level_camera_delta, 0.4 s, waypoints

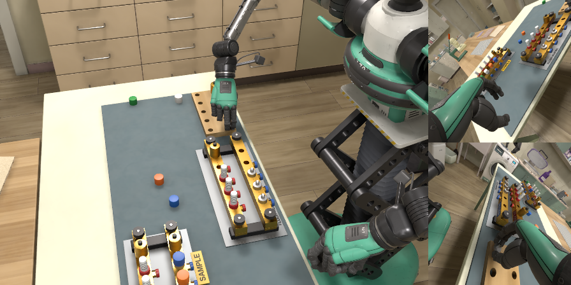R 44 903 1155, 1 100 -3, -3 -3 -100, 15, tips 15 31 124, 24 61 125, 7 62 125, -10 40 63, -21 39 58. L 231 775 550, 0 100 1, 98 0 -20, 42, tips 15 -18 124, 24 -75 126, 6 -75 125, -9 -40 66, -21 -39 60. Base. Camera 945, 0 65 76, 100 0 0

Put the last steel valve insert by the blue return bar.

R501468496500502500485t501515495i499493497m499493497r500500495l500500496 L500500500500500500499t500500500i499501500m500500500r500500500l500500500 B500500500
